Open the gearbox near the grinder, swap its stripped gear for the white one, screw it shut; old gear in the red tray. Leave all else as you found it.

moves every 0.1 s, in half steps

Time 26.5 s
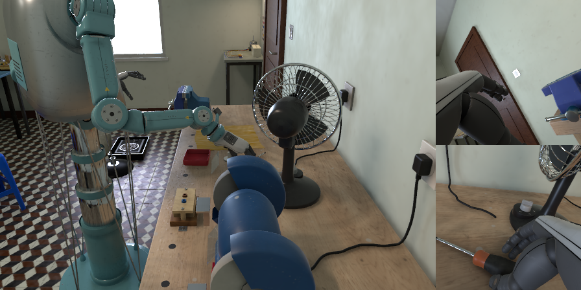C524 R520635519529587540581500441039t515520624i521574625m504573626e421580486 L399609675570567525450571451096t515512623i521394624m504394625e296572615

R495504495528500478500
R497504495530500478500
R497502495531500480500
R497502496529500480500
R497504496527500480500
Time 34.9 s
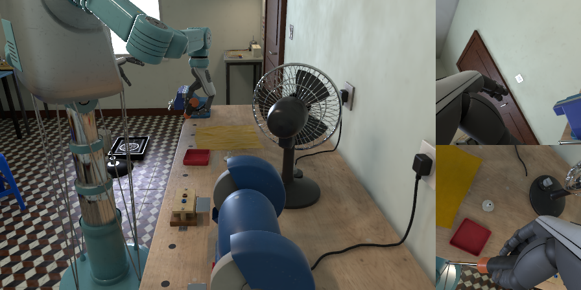C524 R477587528442581509575558468022t515528625i522564625m504567626e459525464 L399590675570567525450571451096t515512623i521394624m504394625e295555616

R500470500e496468503 L500470500e502462502
R500484500e496480503 L500484500e503474504
hold
hold
hold
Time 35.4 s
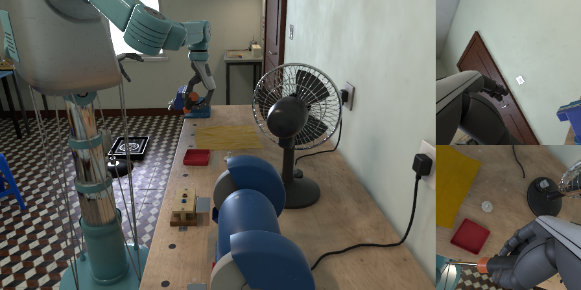C524 R477583528442581509575558468022t515528625i522564625m504567626e458520465 L399586675570567525450571451096t515512623i521394624m504394625e295549616

hold
R508492480492502500500
R516486460483506497500
R522478438476510495500
R527472421470512494500 L500500500
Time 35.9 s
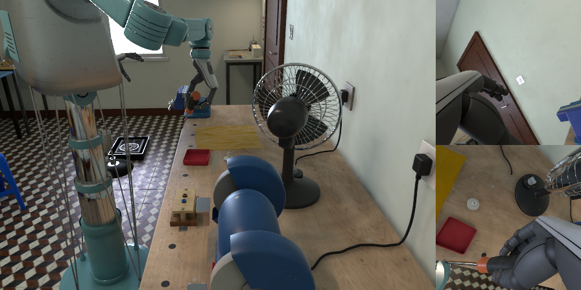C524 R480581520444583502575552459022t515528625i522564625m504567626e459516463 L399586675570567525450571451096t515512623i521394624m504394625e295549616

R525466413467514490500
R521462414467516488500
R511460416467518488500
R503462416469520488500
R493472414471520488500
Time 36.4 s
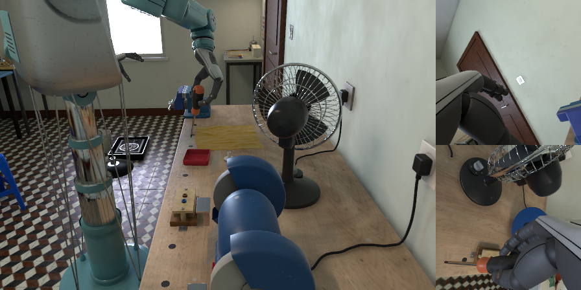C524 R484571496451586486570529435022t515528625i522564625m504567626e461496458 L399586675570567525450571451096t515512623i521394624m504394625e295549616

R482484410473522487500
R473502409477526486500
R470522410479528486500
R470542420483528485500t503520493m500493497
R475552436485526487500
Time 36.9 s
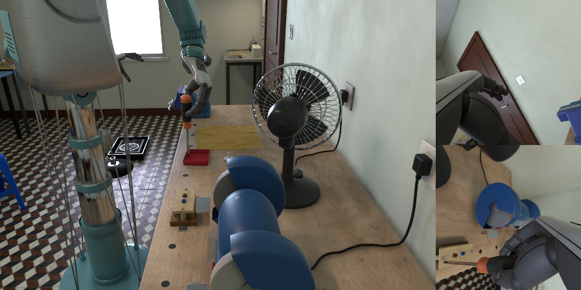C524 R478575473458588478554505416022t515528625i522564625m504567626e462477460 L399586675570567525450571451096t515512623i521394624m504394625e295549616

R484550460490520492500
R494544483495514495500
R499540496
R500536500
R500522502
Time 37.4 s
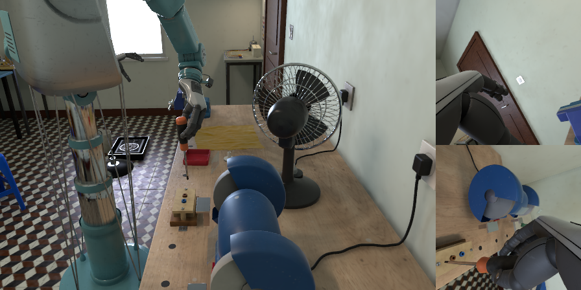C524 R476587467459589479544499410022t516528624i522564625m504566625e461490457 L399586675570567525450571451096t515512623i521394624m504394625e295549616

hold
hold
hold
hold
R500506500499500504500
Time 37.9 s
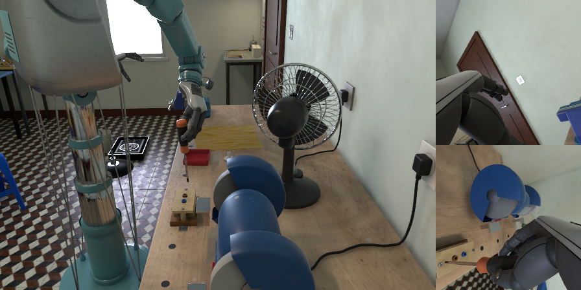C524 R476588467459589478545499411022t516528624i522564625m504566625e460492457 L399586675570567525450571451096t515512623i521394624m504394625e295549616

R500512500497500507500
R500514502
R500510502498500502500
hold
R500500500
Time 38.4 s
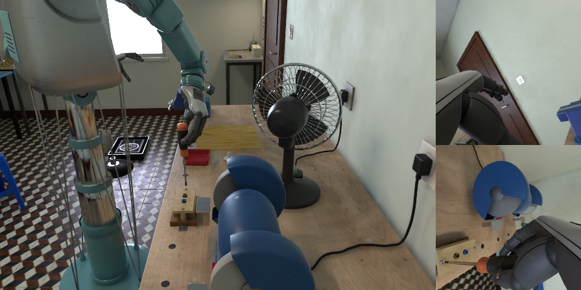C524 R476591467456587477545499410022t516528624i522564625m504566625e459498457 L399586675570567525450571451096t515512623i521394624m504394625e295549616

hold
hold
R500506500
R500510500
R500512500
R500510500
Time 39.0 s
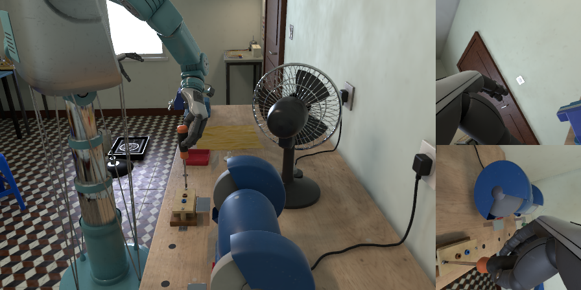C524 R476593467456587477545499411022t516528624i522564625m504566625e458500457 L399586675570567525450571451096t515512623i521394624m504394625e295549616

R498510500
R500510502
R500510502
hold
R498508498
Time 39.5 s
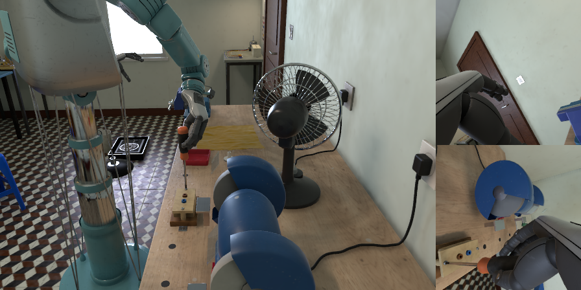C524 R476594468456587477545498411022t515528624i522564625m504566625e458502457 L398586675570567525450571451096t515512623i521394624m504394625e295549616

hold
R496508501502498502500
R496510503502486502500
R496510503502466500500
R493510506502436500500
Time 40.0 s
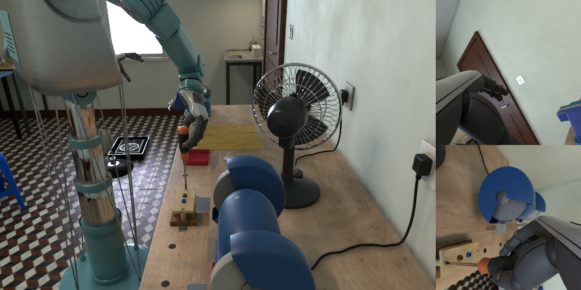C524 R476594468460587472555499417022t514527624i522563625m504566625e458500456 L399586675570567525450571451096t515512623i521394624m504394625e295549616

R487510509500408502500
R483510508500396502500
R483508506502394502500
R482508504502394502500
R484510501502394502500t505520494m500494498
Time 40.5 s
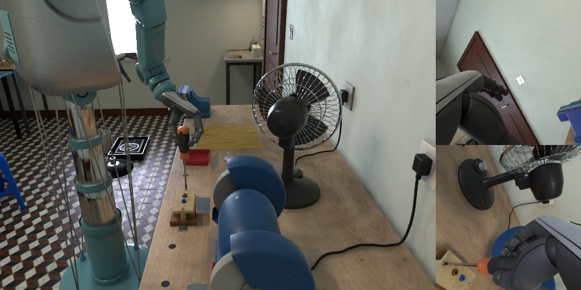C524 R475594469498587450600498493022t514528624i522563625m504566625e459490456 L398586675570567525450571451096t515512623i521394624m504394625e295549616

R483510497501394504500
R482508493501392504500
R484508491501392504500
R483508489501394504500
R487508486500394502500
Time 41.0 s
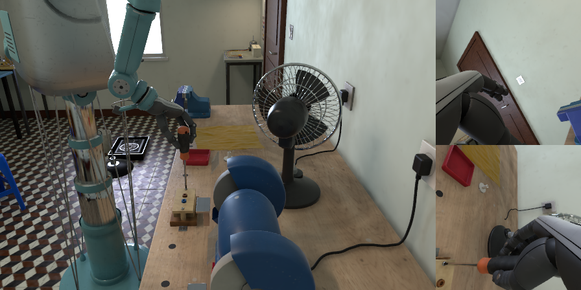C524 R473594469540587470561499579022t514528624i522563625m504566625e462484459 L398586675570567525450571451096t515512623i521394624m504394625e295549616

R491508484500394502500
R494508483499394504500t506520494i498487496
R496508482499396504500
R498508482498410502500
R501508484498430502500
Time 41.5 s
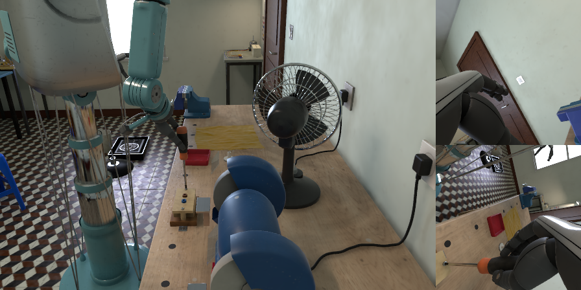C524 R472594467547587514472499596022t515528624i520564625m504566625e463484459 L399586675570567525450571451096t515512623i521394624m504394625e295549616

R502508489498460502500
R501508496498486500500
hold
hold
R500492498
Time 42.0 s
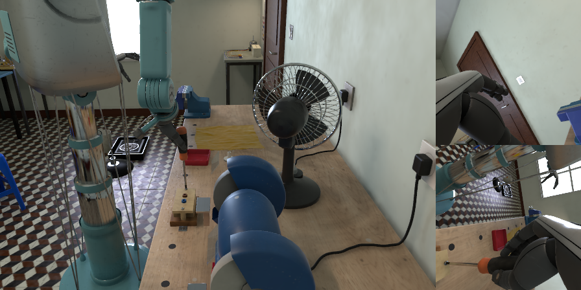C524 R472594466544587522456500590022t515528624i520564625m504566625e463485459 L398586675570567525450571451096t515512623i521394624m504394625e295549616

R500480500500504502500
R501478506500522502500
R498484509500548500500t501520494e511484512
R498490511500578498500
R500496512500600498500t499520494m501496499
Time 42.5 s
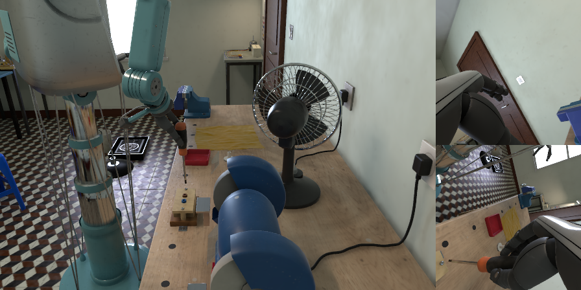C524 R472590467548587506489500599022t518528624i520565625m504565625e465481462 L399586675570567525450571451096t515512623i521394624m504394625e295549616

R503498514500610500500
R504500511500612500500
R508500511500612500500
R510500508500612500500
R511500506500612500500
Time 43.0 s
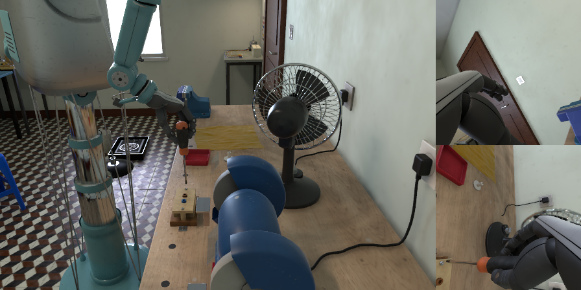C524 R473590469530587462580499560022t517528624i520565625m504566625e463480460 L399586675570567525450571451096t515512623i521394624m504394625e295549616

R515498503498612500500
R515498501498614500500
R514500497498614498500
R515500495500612498500
R515500493500610500500
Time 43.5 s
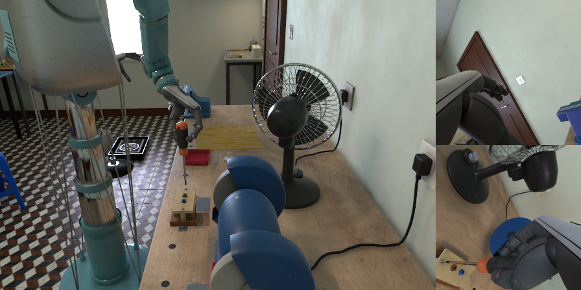C524 R475590468481587455592500461022t517528624i520565625m504566625e460489457 L399586675570567525450571451096t515512623i521394624m504394625e295549616

R511498492500602500500t500520494i500486495
R507498493498588500500
R505498493498568500500
R501500494500548500500
R499504496500524500500
